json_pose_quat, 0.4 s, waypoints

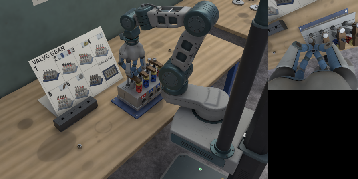R 429 58 194, 0 0 -100, -95 -30 0, 13, tips 0 -15 157, 16 0 157, 0 16 156, -16 0 157. Base. Camera -172 883 996, 43 -61 -67, -82 -58 -1
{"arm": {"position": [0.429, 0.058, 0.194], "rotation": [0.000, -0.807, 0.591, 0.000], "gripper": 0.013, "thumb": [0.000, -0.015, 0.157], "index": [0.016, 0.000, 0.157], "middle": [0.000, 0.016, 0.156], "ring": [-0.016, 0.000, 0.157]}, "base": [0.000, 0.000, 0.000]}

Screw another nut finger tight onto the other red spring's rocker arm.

{"arm": {"position": [0.429, 0.058, 0.193], "rotation": [0.000, -0.885, 0.466, 0.000], "gripper": 0.019, "thumb": [0.000, -0.020, 0.157], "index": [0.021, 0.000, 0.157], "middle": [0.000, 0.021, 0.157], "ring": [-0.021, 0.000, 0.157]}}
